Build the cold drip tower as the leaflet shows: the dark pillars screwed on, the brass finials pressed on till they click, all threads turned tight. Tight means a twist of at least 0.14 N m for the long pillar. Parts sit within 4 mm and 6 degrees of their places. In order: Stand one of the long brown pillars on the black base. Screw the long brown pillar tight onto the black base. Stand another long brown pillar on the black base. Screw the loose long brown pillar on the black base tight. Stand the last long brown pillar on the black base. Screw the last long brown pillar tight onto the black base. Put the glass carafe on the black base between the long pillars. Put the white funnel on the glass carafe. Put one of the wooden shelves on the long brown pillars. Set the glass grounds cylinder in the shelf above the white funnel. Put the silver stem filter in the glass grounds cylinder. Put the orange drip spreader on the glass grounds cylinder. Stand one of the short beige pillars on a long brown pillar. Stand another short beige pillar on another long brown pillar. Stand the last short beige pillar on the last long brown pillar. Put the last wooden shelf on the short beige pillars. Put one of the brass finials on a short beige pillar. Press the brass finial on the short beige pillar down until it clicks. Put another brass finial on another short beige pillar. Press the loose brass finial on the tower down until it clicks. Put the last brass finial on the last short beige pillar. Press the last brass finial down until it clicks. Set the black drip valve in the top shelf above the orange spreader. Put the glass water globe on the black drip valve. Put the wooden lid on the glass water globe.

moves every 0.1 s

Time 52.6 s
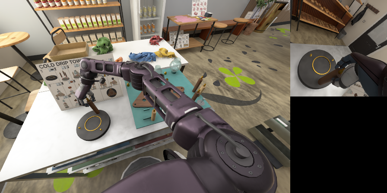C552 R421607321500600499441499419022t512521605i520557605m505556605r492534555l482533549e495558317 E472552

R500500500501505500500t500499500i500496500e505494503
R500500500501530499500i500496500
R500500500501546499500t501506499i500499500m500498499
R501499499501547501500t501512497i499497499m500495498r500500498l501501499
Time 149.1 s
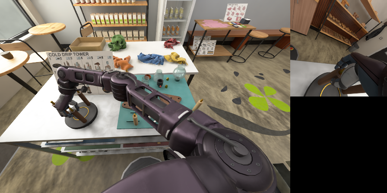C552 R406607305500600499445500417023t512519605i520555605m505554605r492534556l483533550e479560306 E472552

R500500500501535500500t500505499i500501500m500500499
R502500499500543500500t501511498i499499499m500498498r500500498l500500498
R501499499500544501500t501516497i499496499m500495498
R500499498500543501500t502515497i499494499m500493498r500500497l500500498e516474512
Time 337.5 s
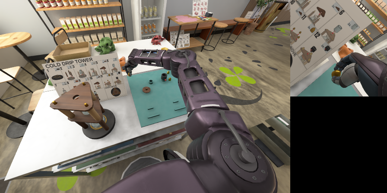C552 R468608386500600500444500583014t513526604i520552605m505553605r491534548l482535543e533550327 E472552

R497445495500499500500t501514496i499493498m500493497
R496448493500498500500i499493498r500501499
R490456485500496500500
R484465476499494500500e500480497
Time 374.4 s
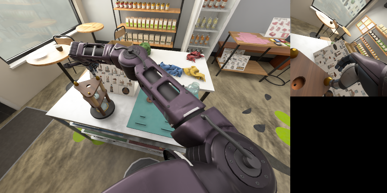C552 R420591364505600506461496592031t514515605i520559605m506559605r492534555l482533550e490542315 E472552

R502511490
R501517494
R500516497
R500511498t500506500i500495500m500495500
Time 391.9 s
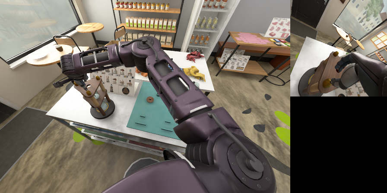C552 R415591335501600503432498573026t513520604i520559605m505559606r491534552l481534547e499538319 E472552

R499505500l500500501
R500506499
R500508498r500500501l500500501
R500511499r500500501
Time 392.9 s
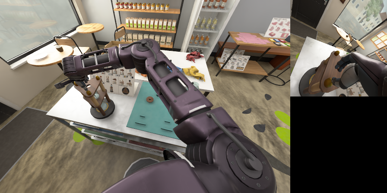C551 R415593336500600503432498573024t512522604i520559605m505559606r492534556l482533550e498540320 E472552

R499505501
R499498501t501493502
R501494498
R504493494
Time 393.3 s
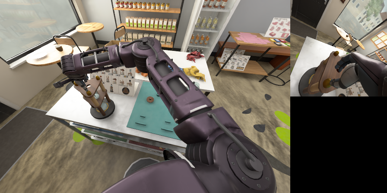C552 R416591335501600503432498573030t513516606i520559605m505559606r492534556l482533550e499538319 E472552

R507497490t500502499
R508503488
R505511491t500503499e503500501
R502517495
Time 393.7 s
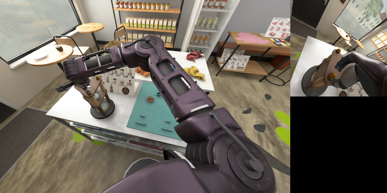C552 R418594332500600503432498573027t513519605i520559605m505559606r492534556l482533550e501538320 E472552

R500515497
R500511498
hold
hold
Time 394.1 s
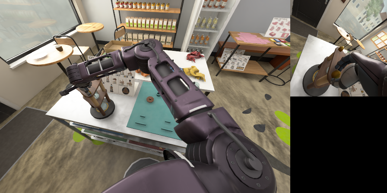C552 R419598331500600503432498573027t513519605i520559605m505559606r492534556l482533550e501540320 E472552

hold
Rt500505500i500495500m500494500
R500500499
R500501499i500495500m500494500
Rt499504500i500496500m500496499
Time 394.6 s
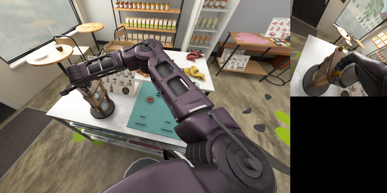C552 R419598331500600503432498574019t513523605i520554605m505554606r492534556l482533550e501540320 E472552

Rt500502500i500499500m500498499
Rt500506498i499498499m500496498r500500499l500500499
Rr500500497l500500498
Rt500508498i499496499m500495499l501500498
Rt501509498i500495499m499494498l501500498
R499498498t501510498r500500498l501501498
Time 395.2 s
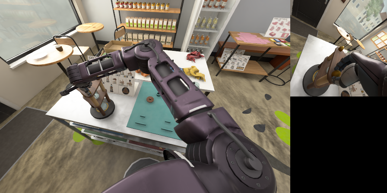C552 R419598331500600503432498574015t513524604i520552605m505553605r492534553l483533548e501540320 E472552

Rt501511497m499494498r500500498
R500497498m500494498r500500498l500500498
R500497498i499496499r500500498l500500498
R500497499
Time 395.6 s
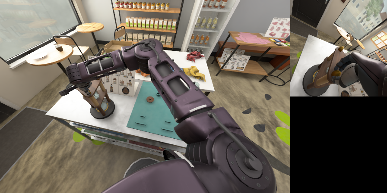C552 R419598331500600503432498574014t513525604i520552605m505553606r492533550l482533545e501540320 E472552

Ri499495498m500493497r500500498l500500498
Rt500512497i499494498m500492497r500501498l500501498
Rt500513496m500491496
Rt501514496i499494498
Rr500501499l500501499
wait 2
R500501498
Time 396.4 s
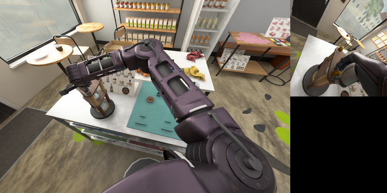C552 R419597331500600503432498574014t513526604i520552605m505553606r492535548l482535543e501540320 E472552

R500503498t500510497i499495499m500493498r500501499
Rt500504499i500498499m500498499r500501500
Rt500499500i500501500m500501500r500499500
Rt500497500i500504500m500503500r500499501
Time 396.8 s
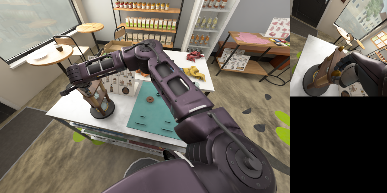C552 R419598331500600503432498574016t513524604i521552605m505553606r492536547l482535542e501540320 E472552

Rt500495500i500506500m500505500
Rt500489500i500512500m500512500r500500503l501498502
Rt499492500m500510499r500499503l500498504
Ri499506500m500506499r499501504
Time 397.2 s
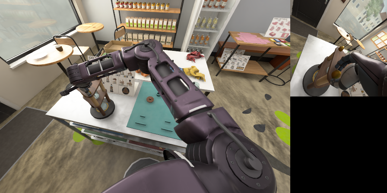C552 R419598331500600503432498574034t513516605i521562605m505563606r492534550l482534544e501540320 E472552

Rm500501500r500499504l499501504
Rr500500504l501500504
Rr500499503
Rl501499502
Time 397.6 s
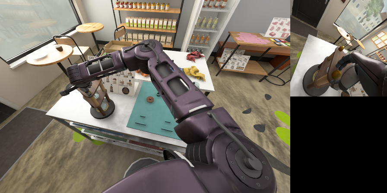C552 R419598331500600503432498574037t513514604i520564605m505564606r492534555l482533549e501540320 E472552

Rr500500501
hold
R500498498
R501491499
R504483500t500494500i500506500m500506500
R512480502t500487500i500513500m500513500
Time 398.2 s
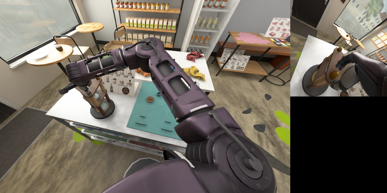C552 R419595332500600503432498574039t512513604i520565605m505565606r492534555l482533550e502538320 E472552

R521484505t500488500
R532496510500499500500i500508500
R541508513e541502511
R546517514499499500500e543504509
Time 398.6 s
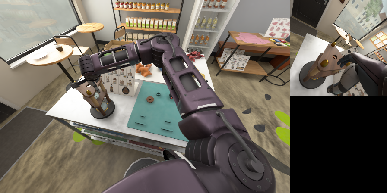C552 R432593336500600503432497573062t512502604i520577605m505577606r492534555l482533550e515537324 E472552

R548520514
R548520514
R548520514500499499500
R547520514
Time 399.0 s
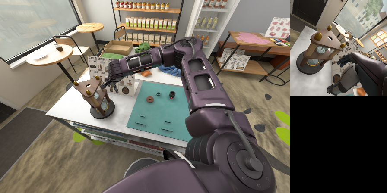C552 R453601343500600503431498572063t512501604i520577605m505577606r492534555l482533550e536541326 E472552

R547520514499499500500e543510495
R547520515499499500500e543508492
R547521514e540508490
R548520515500499499500
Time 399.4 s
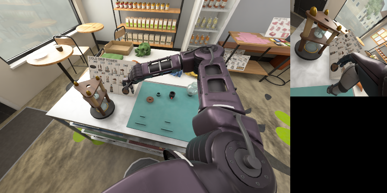C552 R474611350500600502430499571063t512501604i520577605m505577606r492534555l482533550e554546323 E472552

R548519515
R547520515500499500500
R547520514
R547520515
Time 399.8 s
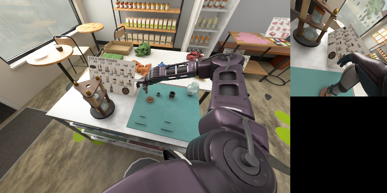C552 R495620357500600502429499570063t512501604i520577605m505577606r492534555l482533550e569550317 E472552

R547520514499499500500
R547520515
R547520515500499500500
R547520515
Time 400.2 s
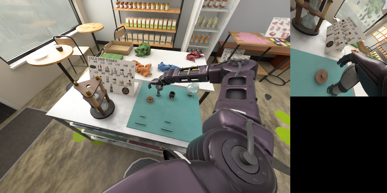C552 R515629364499600500428499569063t512501604i520577605m505577606r492534555l482533550e577552311 E472552

R548520515
R548520515500499499500
R546519515
R544519514500499500500
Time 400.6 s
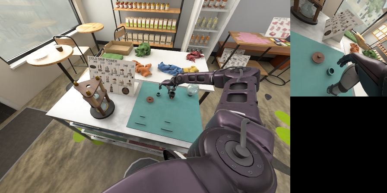C552 R536638371500600500427500569063t512501604i520577605m505577606r492534555l482533550e580557308 E472552

R541517512500499500500
R532513510
R523509507501499500500
R514506504
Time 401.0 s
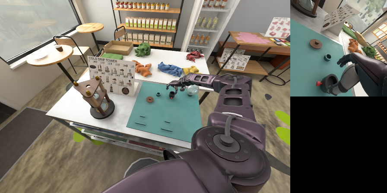C552 R551644376499600500426499568063t512501604i520577605m505577606r492534555l482533550e580565307 E472552

R508503502
R503501500
hold
hold
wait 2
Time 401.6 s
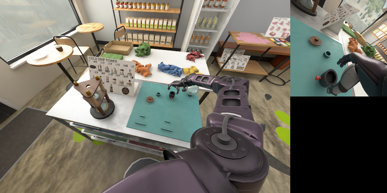C552 R553645377499600500426499568063t512501604i520577605m505577606r492534555l482533550e579566307 E472552

R498499499
R498499500
hold
hold
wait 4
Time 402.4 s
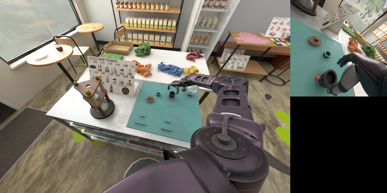C552 R553645377499600500426499568063t512501604i520577605m505577606r492534555l482533550e579566307 E472552

R500503498
R500508498499499499500
R500514498
R499517498t500506500i500493500m500494500
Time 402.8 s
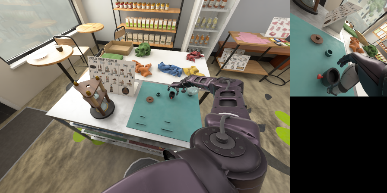C552 R553650377500600499426501567063t512501604i520577605m505577606r492534555l482533550e577569308 E472552

R499515498t500512500i500487500m500488500
R499509499t500512500m500488500e495512500
R500504499t500507500e498508498
Ri499500500m500500499
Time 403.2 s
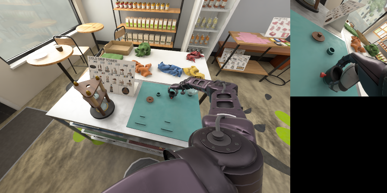C552 R554653377500600500426500567043t512510605i520566605m505567606r492534555l482533550e575573308 E472552

Rt501508499i500498500m500498499r500500498l500500498
Rt501514498i499495499m500495498
Rr500500497l501500498
Rt500515498i499491499m500491499l501500498
Rm500491499r500500498
Rr500500498l500500498
R499498499r500500498l500500498
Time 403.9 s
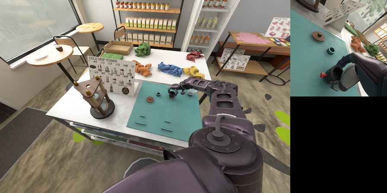C552 R554653377500600500426500567041t512512604i520565605m505566605r492534552l483533546e575573308 E472552

R499493499
R499486499r500500498l500500498
R496475498
R490468497
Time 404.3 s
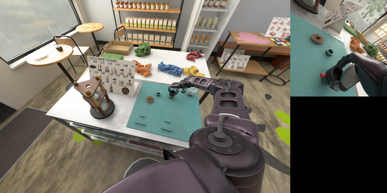C552 R553648377500600500426500567041t512512604i520565605m505566605r492534549l482533544e578569307 E472552

R478469495500502500500r500501498l500501499
R465473492500503500500
R456475491500503500500
R452476490500504500500
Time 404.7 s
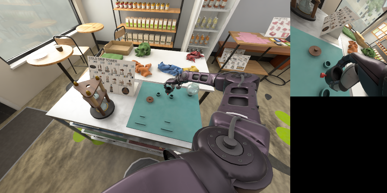C552 R540636374501600500428500569041t512512604i520565605m505566605r492534548l482534543e582560306 E472552

R450476489500504500500r499501499l500501500
R450476489500504501500e490488511
R450477490499504501500
R450477490499503500500
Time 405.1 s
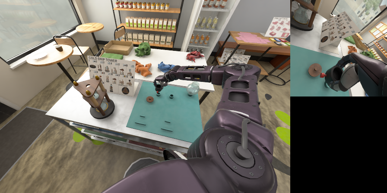C552 R519625370500600500432500573041t512512604i520565605m505566605r491535547l482535543e578554310 E472552

R451477489500503500500
R451476489500504500500
R451477490500504500500
R450476490500504501500
